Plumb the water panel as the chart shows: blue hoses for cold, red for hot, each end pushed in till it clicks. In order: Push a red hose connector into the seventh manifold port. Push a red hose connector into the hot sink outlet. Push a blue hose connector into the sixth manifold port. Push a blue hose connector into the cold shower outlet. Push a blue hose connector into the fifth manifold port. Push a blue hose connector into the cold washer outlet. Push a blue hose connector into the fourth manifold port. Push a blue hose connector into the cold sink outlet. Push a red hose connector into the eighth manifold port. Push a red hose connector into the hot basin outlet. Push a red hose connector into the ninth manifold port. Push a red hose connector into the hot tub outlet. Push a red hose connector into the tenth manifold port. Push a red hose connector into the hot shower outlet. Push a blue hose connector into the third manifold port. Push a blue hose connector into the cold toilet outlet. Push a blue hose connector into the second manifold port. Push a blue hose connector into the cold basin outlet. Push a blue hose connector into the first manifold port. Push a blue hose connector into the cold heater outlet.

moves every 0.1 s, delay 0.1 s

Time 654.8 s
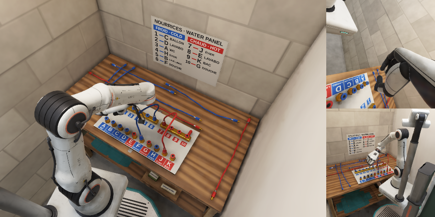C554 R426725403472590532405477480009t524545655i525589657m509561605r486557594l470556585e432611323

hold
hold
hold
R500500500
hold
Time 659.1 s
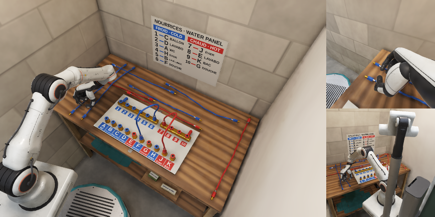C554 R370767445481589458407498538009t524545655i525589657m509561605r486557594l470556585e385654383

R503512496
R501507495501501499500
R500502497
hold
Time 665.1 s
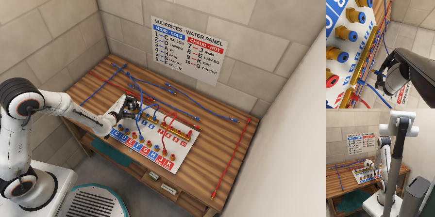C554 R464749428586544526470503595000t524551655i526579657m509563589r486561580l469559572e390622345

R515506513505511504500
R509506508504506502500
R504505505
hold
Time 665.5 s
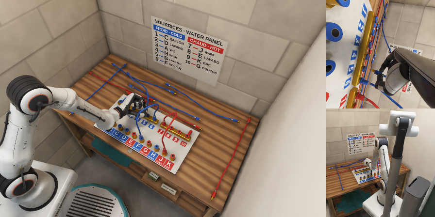C554 R471752432587547515485497599000t524551655i526579657m509563589r486561580l469559572e392627352

hold
hold
hold
R500499500
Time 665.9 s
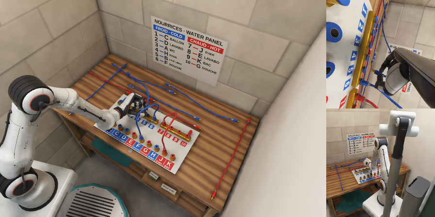C554 R471752433587547515484497599000t524551655i526580657m509563589r486561580l469559572e392627353

hold
R500500499
R499501499500500498500
R499502499500500495500
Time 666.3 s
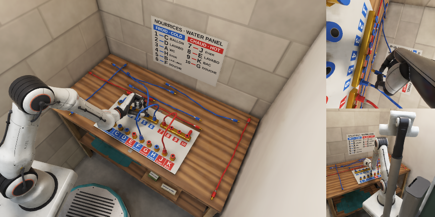C554 R471752433587546516484497599000t524551655i526580657m509563589r486561580l469559572e392628353

R499504499499500491500t503524486i504479487
R499506499499500489500
R498508499499500489500
R499506500499500490500
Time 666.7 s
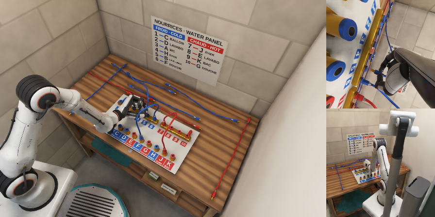C554 R471754432593535515484500599000t525551655i528580658m509563589r486561580l469559572e394631357

R499503499500500493500
R499501499500500495500
hold
hold
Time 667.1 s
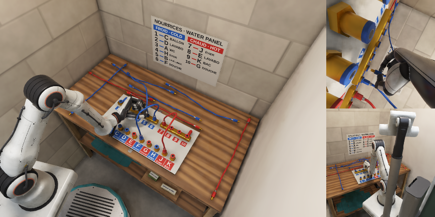C554 R471755432595526515484502599000t525551655i528580658m509563589r486561580l469559572e396636362

R500499499
hold
R500500499
R500502499502500500500
R500504498504500501500
R500506497504500501500
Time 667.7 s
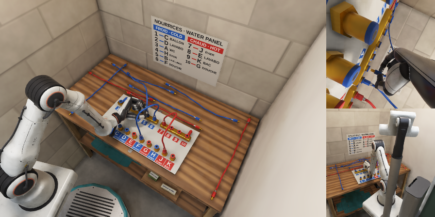C554 R471756432595526515484500599000t525551655i528580658m509563589r486561580l469559572e396637362

R501506498503500500500
R501506499
R500504499
hold
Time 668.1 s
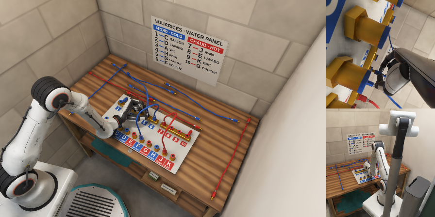C554 R472759432595526516484497599000t525551655i528580658m509563589r486561580l469559572e399640364

hold
hold
hold
R499503498501501504500
R498505498503501508500
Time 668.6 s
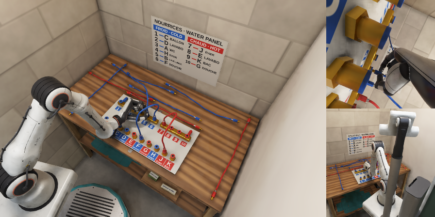C554 R472759432595525516484497599000t525551655i528580658m509563589r486561580l469559572e399640364

R498508498505500510500
R499510498507500509500
R498511498506501507500
R498514498504501504500t505522487i503477485
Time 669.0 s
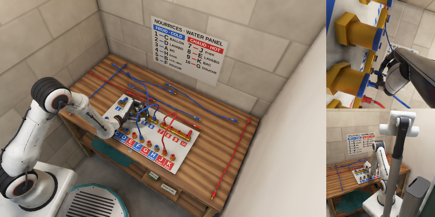C554 R472761432592535518485488598000t523551655i528580658m509563589r486561580l469559572e400639363

R499513499
R499510499499500501500
R499502499495499500500
R498497499491499500500
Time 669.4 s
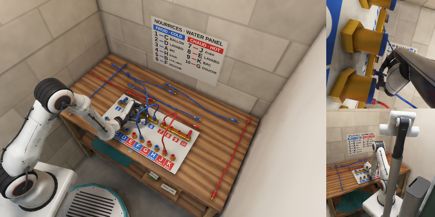C554 R472763432591537518486485598000t520551654i526580657m509563589r486561580l469559572e401641363

R498497499
R498497499498499500500
hold
hold
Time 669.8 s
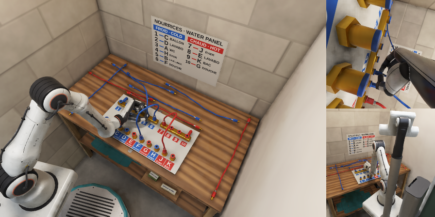C554 R472763432591538516485493599000t522551654i526580657m509563589r486561580l469559572e399638362

R498498499t503517491i503483489
R498499499t501506498i501494497
Rt500499500i499500500
R497500498t499498500i499501500
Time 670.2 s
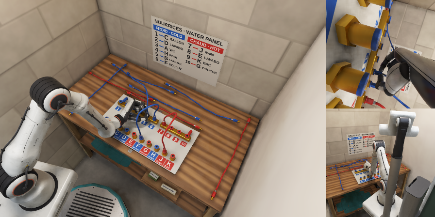C554 R472763432591538517485493599000t522551654i528580658m509563589r486561580l469559572e399638362

R496498498t500498500i499502500
R494495498500501500500t500497500i500502500
R490491498501502501500t501494500i499507499m500499502r500499502l500499502
R485488500501503503500t501496500i499507498m500499508r500500505
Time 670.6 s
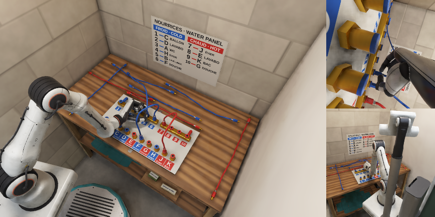C554 R470762432591539516485493599004t522548655i526583658m509563589r486561580l469559572e398637362

R479488504502507507500t502498500i499505499m500499508r500497508l501497507
R475488510503511511500m500500509r500499504l501499504
R471490521505515516500i500499500m500500508r500496506l500499503
R469493531507517519500m500500503r500497505l500500502
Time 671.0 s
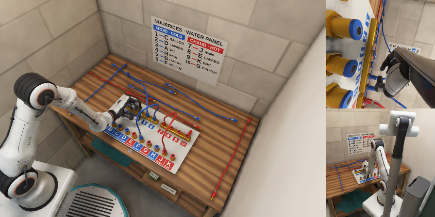C554 R462758433588547509496489599010t524544655i525589657m509562599r486559587l469556578e389631361

R469495543508516520500m500500503
R471496549509514519500m500500503r500500503l501500502
R473497556510513519500r500501502l501500502
R476498556511511518500l501500502
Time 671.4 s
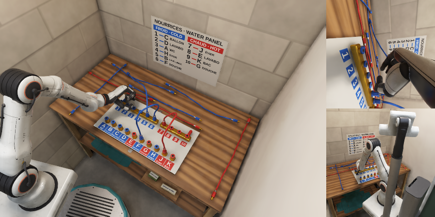C554 R448757450571571496524481595010t524544655i525589657m509562604r486556592l469556580e378630364

R480498556512509517500r500501501l500500503
R483498556512508516500
R487500555512508516500l500499502
R489501555513509515500l501499501
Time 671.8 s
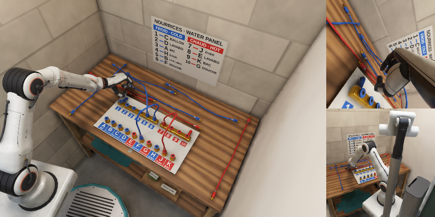C554 R437759475549587498545477586010t524544655i525589657m509562605r486557594l469556584e375636373

R493502553513509515500
R496503551513508515500
R503505547514509515500
R507507542514510515500
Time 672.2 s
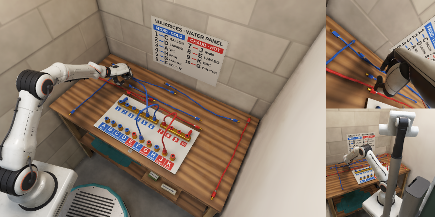C554 R430761500526596509562476575010t524544655i525589657m509562605r486557594l470555585e376648382

R511509535512510514500
R512511529511510513500
R511512521509508509500
R509512515506506506500
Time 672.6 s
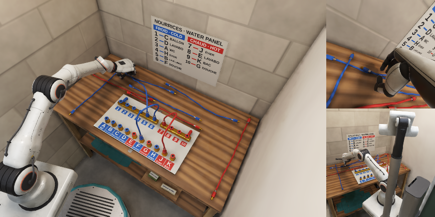C554 R432765517506597522578482560010t524544655i525589657m509562605r486557594l470555585e380663390

R505509508503504503500
R502506503
R501503501
hold
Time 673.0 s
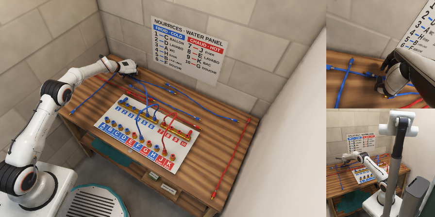C554 R433770523501596526582484554010t524544655i525589657m509562605r486557594l470555585e381672392

R501499498501500500500
R500499498
hold
hold
